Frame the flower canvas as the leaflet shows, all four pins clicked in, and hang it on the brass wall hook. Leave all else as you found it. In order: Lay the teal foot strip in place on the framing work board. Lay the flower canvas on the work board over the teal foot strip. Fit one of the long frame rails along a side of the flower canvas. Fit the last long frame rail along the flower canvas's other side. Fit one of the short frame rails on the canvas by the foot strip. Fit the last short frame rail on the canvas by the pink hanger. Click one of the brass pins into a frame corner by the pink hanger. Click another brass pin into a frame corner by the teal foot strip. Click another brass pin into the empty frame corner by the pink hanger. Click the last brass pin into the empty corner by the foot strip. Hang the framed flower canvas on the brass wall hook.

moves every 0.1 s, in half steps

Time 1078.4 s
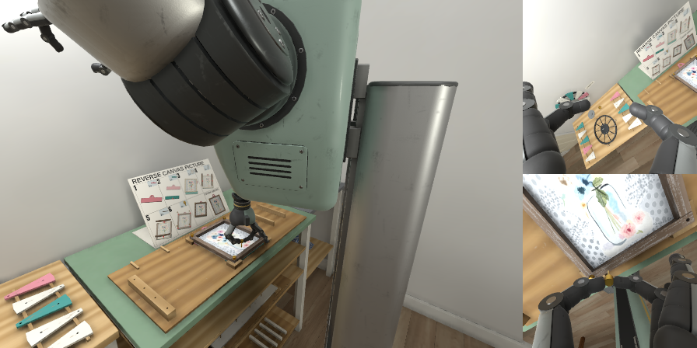C518 R487633453499600501592500539009t500485629i523588640m500512631r477589639e517513504 L405485393445565553583552521053t500536632i523397629m500466634r477398629e436431281

R564500583
R562504582
R556512576
R548518564
R537518549
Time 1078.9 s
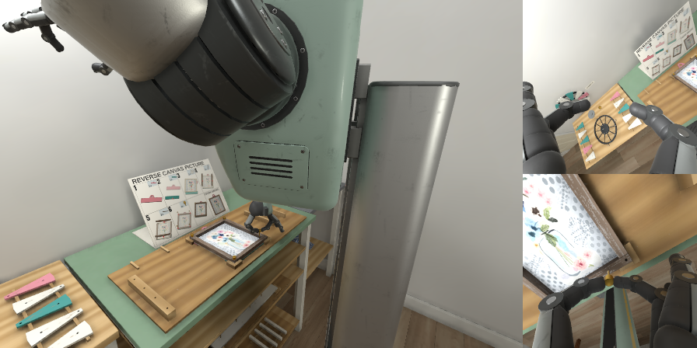C518 R503635474499600500592500539009t500485629i523588640m500512631r477589639e540504505 L406484393445565553583552521053t500536632i523397629m500466634r477398629e436431281

R524512531
R512506513
R504500501
hold
hold
hold
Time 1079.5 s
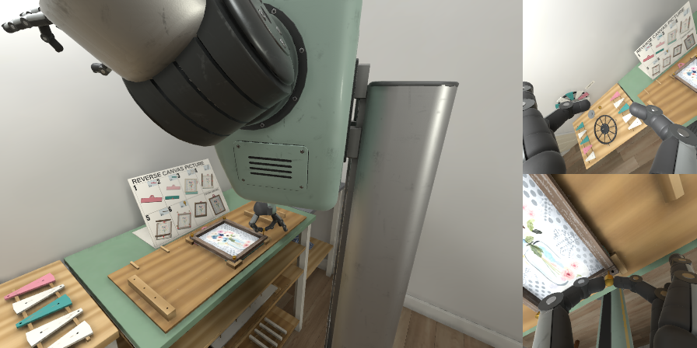C518 R506637479499600501592500539009t500485629i523588640m500512631r477589639e543504505 L405485393445565553583552521053t500536632i523397629m500466634r477398629e436431281

hold
R500498496
R500498494
hold
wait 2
R505498498
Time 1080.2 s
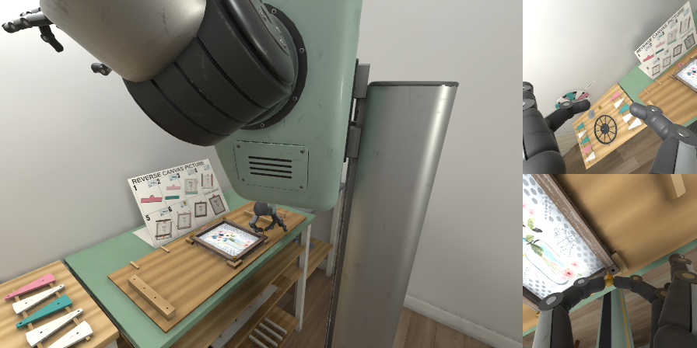C518 R506637478499600501592500539009t500485629i523588640m500512631r477589639e543504505 L405485393445565553583552521053t500536632i523397629m500466634r477398629e436431281

R510496497
R510498497
R509500499
R505504498
R503506497
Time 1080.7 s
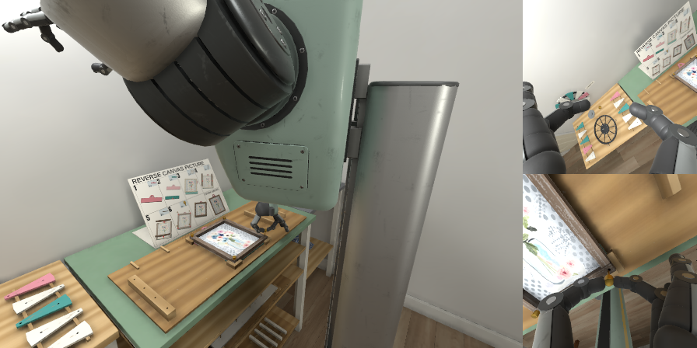C518 R508638478499600501592500539009t500485629i523588640m500512631r477589639e544503505 L406485393445565553583552521053t500536632i523397629m500466634r477398629e436431281

R501508498
R501510498
R501512498m500496497r500499501
R501510498i500498501m500497498r500497502
R501504498t500502499m500497499
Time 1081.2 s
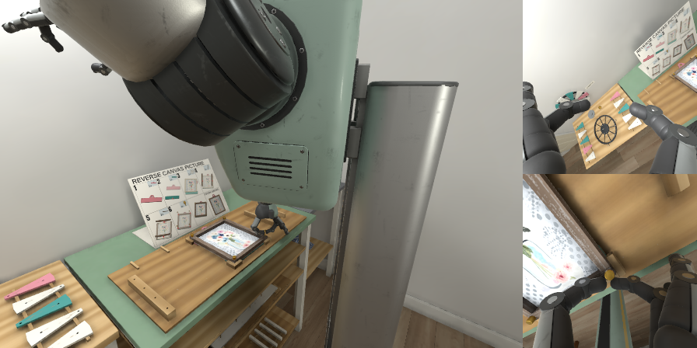C518 R508641478499600501592500539004t500487628i523587640m500508628r477588640e541505505 L405485393445565553583552521053t500536632i523397629m500466634r477398629e436431281

Rt500500501i500510493m500502503r500510493
Rt500503501i500516488m500499503r500516489
Rt500504501m500497502
Rt500505500m500495500
Rt500505500
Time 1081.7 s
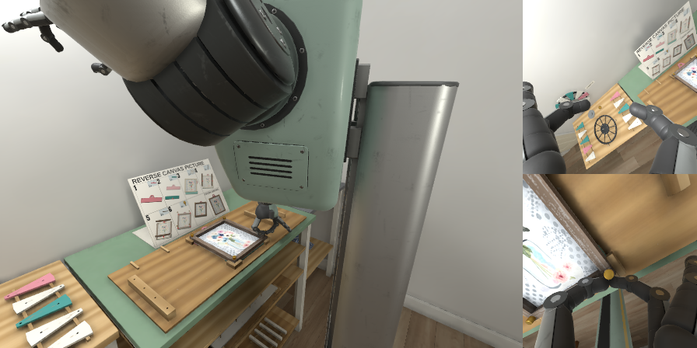C518 R508641478499600501592500539000t500490629i523602629m500506631r477602630e541505505 L405485393445565553583552521053t500536632i523397629m500466634r477398629e436431281

Rt500500499m500499499
Rt500498500m500500499
Rt500494499m500505499
Rt500490500m500511500
Rt500490500m500512500
